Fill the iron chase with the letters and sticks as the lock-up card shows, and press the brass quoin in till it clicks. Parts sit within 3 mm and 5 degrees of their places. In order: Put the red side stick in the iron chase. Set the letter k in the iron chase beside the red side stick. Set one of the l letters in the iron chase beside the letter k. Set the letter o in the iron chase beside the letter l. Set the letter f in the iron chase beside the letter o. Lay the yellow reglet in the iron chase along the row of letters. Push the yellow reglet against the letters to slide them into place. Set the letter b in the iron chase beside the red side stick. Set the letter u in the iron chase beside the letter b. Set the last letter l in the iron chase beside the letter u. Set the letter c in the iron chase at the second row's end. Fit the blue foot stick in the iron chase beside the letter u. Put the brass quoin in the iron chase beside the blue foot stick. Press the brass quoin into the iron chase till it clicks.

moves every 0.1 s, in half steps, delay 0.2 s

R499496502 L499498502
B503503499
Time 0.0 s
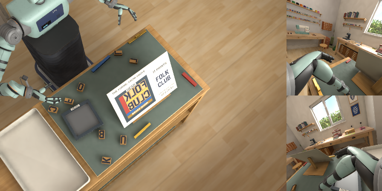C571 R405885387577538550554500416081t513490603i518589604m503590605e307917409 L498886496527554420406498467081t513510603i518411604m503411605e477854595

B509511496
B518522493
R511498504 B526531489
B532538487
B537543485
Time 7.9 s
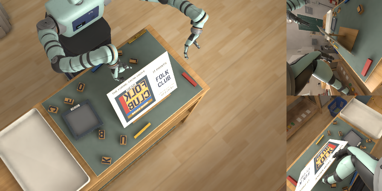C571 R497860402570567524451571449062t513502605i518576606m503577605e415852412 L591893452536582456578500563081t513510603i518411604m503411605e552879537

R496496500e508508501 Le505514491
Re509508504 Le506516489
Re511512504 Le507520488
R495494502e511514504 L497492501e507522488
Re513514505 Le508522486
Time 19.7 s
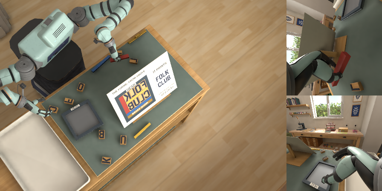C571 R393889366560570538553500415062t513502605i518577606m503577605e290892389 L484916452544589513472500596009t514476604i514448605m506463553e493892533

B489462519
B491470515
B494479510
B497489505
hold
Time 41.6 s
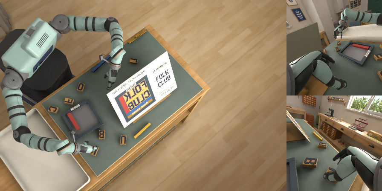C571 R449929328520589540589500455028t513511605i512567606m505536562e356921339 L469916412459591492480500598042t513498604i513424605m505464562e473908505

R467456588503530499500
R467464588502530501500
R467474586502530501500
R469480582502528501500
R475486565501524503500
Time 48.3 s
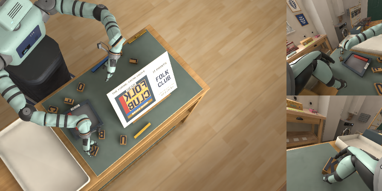C571 R452947321543589484465500406032t513509605i513571606m505536562e368895362 L469884412459591491480501598042t513498604i513424605m505464562e460874502

R497492503t503538489i504462488m500500497
R497472503t505550479i507452477e504482500
R496450505500498500500t504543484i504458482m500500497
R487442518500490500500t506538487i499462485m500500497
R475444538500480500500t507530492i501468491
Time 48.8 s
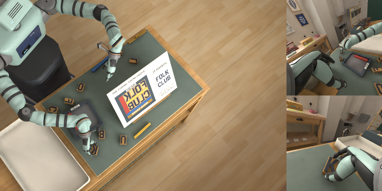C571 R452943321543589484465500406028t510512604i517568606m505536560e368893361 L469884412459591491480501598042t513498604i513424605m505464562e460874502

R461456562500466500500t506523495i501476494m500500497
R448468585502456501500t504515498i500484498
R445480595502450501500t502511499i500489499m500500497
R444490596502448501500t500508499i501492499e432486472
R445502599501448503500t499507499i501494499m500501498e438488478
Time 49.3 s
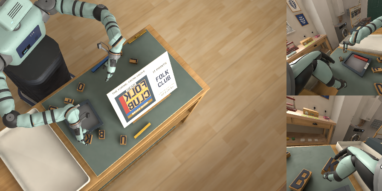C571 R443931337546589496493500400030t515510605i512568605m505536556e353886351 L469884412459591491480501598042t513498604i513424605m505464562e460874502

R446510597501448503500t499505500i501495500m500501500
R451518590502452501500t499505500m500501501
R456522582502456501500t499509499i500491499
R464520566502464501500t500515498i501486498
R473514548502474501500t501522496i502479496
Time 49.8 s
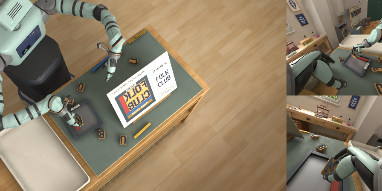C571 R429934363542589517539499408031t514509605i513568606m505537554e335885345 L469884412459591491480501598042t513498604i513424605m505464562e460874502

R486506527502486501500m500500499
R494500511t501518497i502483497
Rt500513498i501486498m500500498
Rt500510499i501489499
Rt500508500i501492500
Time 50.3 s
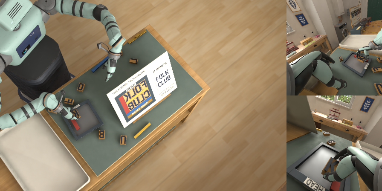C571 R424937372539589524553500415030t513510604i512568605m505538554e330887344 L469884412459591491480501598042t513498604i513424605m505464562e460874502

Rt500506500i501494500m500500501
Ri501494500
Rt500510499i501490499m500500502
Rt500516498i501485498
Rt501521497i502480496m500500499
R500498500t501520497
Rt501517497i502483497
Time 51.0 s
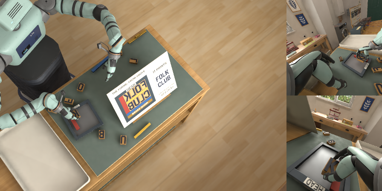C571 R424937372539589524553500415031t513510604i513568606m505538555e330887344 L469884412459591491480501598042t513498604i513424605m505464562e460874502

Rt501514498i501486498
Rt500512499i500489499
Rt500510499i500491499
Rt500508499i500493499
R500504504t501507500
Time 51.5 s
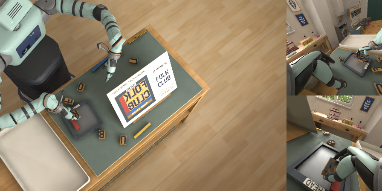C571 R424938371539589524553500415031t513509604i513568605m505538553e330887344 L469884412459591491480501598042t513498604i513424605m505464562e460874502

R502518507498504499500t501508500m500500501
R500524506t500511499i501490499
R499522504500502500500t500513499i501488499m500501500
R494514500t501515499i502487499m500500499
R487506495t501514499
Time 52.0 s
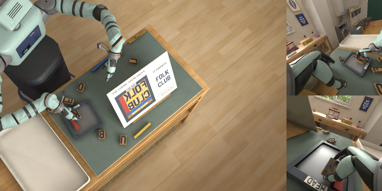C571 R425942372539589523551499414031t513509605i512568605m505538554e331890345 L469884412459591491480501598042t513498604i513424605m505464562e460874502

R484500492t501513499
R482498491
R485498494e490488498
R489498496t501514498i501486498e496492500
hold
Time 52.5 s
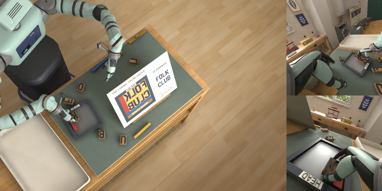C571 R421944370539589523551500414030t513510605i513568605m505538553e328890345 L469884412459591491480501598042t513498604i513424605m505464562e460874502

hold
R499498502t500507499i500493499
Rt500500501i499500500
Rt500499500i500501500
Rt500499500i500502500
Rt500498500i500502500
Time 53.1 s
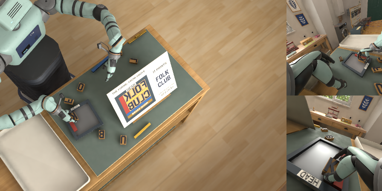C571 R420944369539589523551500414033t513508605i513570605m505538553e327889344 L469884412459591491480501598042t513498604i513424605m505464562e460874502

Rt500497500i500503500
Rt500497500i500503500
Rm500499504
Rm500500505
Rm500500505
Rm500500505
Rm500500504
Rm500499504
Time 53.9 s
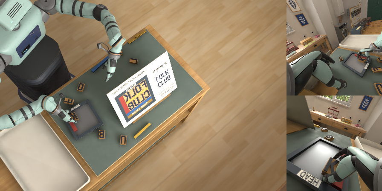C571 R420944369539589523551500414038t513505605i513573605m505537557e327889344 L469884412459591491480501598042t513498604i513424605m505464562e460874502

R497484501 L505504515500492500500t500501500
R497460501 L519514535501480503500
R500442494t500497500i499503500 L536528558498468506500
R501434475500498500500 L550540581497456507500
R501432453500494500500 L558548590497452507500
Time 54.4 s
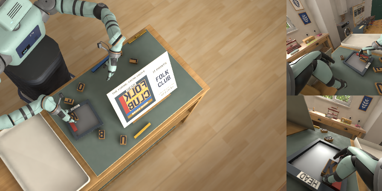C571 R420941369539589523551500414038t513505605i513573605m505536562e327887344 L471886415459590488473500596042t513498604i513424605m505464562e461875507

R500430432499492502500i500501500 L556554590495450507500
R501434419500492500500 L553560586495450507500
R500446415500492500500 L550564581496452505500
R499458423500492500500 L549568579496454505500
R499470440498492499500 L547572578496456505500
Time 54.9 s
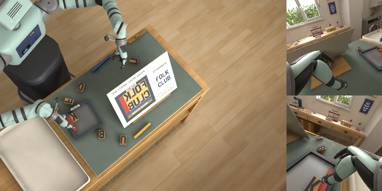C571 R421923355538589525556500417042t513502605i512576605m505536562e319875344 L486901437463587466433500574043t513499604i513424605m505464562e459883536

R500482461 L546576575494458504500
R499492485 L545578573495458502500
L540578569496460500500
L538574564496464500500
L531562553496470500500
